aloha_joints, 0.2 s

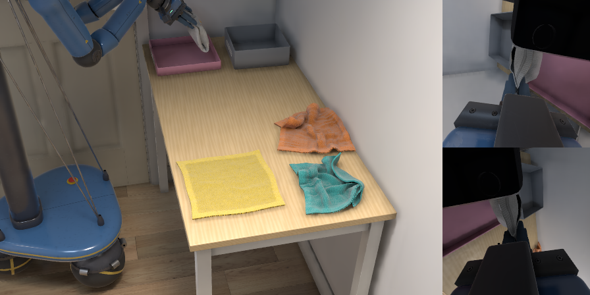R joints -35 18 98 -28 -76 -52, 617 39 183, 76 -2 -65, 65 -9 76, 8. L joints -4 10 111 9 -72 -96, 632 148 183, 73 -19 -65, -65 9 -75, 9. Torso joints 667. Base. Camera 36 -1878 1093, 27 75 -60, 94 -34 0
[-0.064, 0.170, 1.934, 0.152, -1.260, -1.668, 0.10, -0.613, 0.322, 1.718, -0.486, -1.322, -0.914, 0.08, 0.667, 0.000, 0.000, 0.000]

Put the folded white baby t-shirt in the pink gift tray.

[-0.063, 0.175, 1.906, 0.154, -1.237, -1.673, 0.08, -0.608, 0.327, 1.690, -0.485, -1.299, -0.907, 0.08, 0.667, 0.000, 0.000, 0.000]
